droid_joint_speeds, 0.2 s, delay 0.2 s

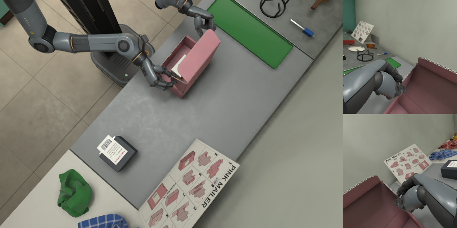R joints 2 21 -36 105 -39 -48 136, 598 -99 185, 70 55 -46, 62 -79 0, 2, tips 19 41 123, 25 61 125, 6 58 123, -14 43 56. L joints 15 41 -50 112 -23 -68 144, 589 129 179, 66 -44 -61, -56 -83 -1, 4, tips 20 -38 124, 24 -58 127, 6 -58 123, -14 -43 56. Torso joints 805. Base. Camera 755 -300 1011, -8 11 -99, 77 64 1

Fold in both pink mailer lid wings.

[0.00, 0.00, -0.01, 0.01, -0.01, -0.01, 0.00, 1.00, -0.008, -0.009, 0.002, 0.001, 0.006, 0.004, 0.000, 0.000, 0.000, 0.000, 0.000, 0.000, -0.01, 0.00, 0.00, 0.01, -0.01, -0.01, 0.00, 1.00, -0.006, 0.011, 0.004, 0.000, 0.000, 0.000, 0.000, 0.000, 0.000, 0.000, 0.000, 0.000, 0.000, 0.000, 0.000, 0.00]
